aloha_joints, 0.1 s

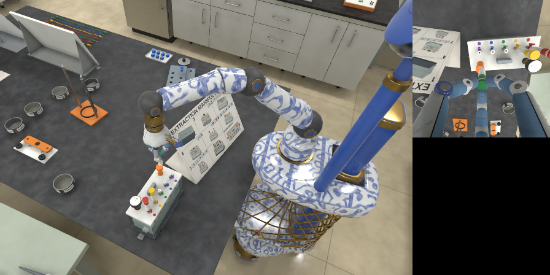R joints -19 45 32 54 -23 86 -6, 549 314 1108, 1 -1 -100, 65 76 0, 14, tips 0 -14 146, 15 8 146, -12 8 146. Torso joints 574. Base. Camera 227 817 1924, 18 -60 -78, -94 -33 4
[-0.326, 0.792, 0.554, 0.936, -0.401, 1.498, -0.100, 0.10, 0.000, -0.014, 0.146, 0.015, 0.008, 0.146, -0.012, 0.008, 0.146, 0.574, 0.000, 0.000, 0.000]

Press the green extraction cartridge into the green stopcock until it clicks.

[-0.431, 0.852, 0.549, 0.864, -0.417, 1.506, -0.069, 0.00, 0.001, 0.000, 0.138, -0.005, -0.004, 0.133, 0.006, -0.003, 0.135, 0.574, 0.000, 0.000, 0.000]
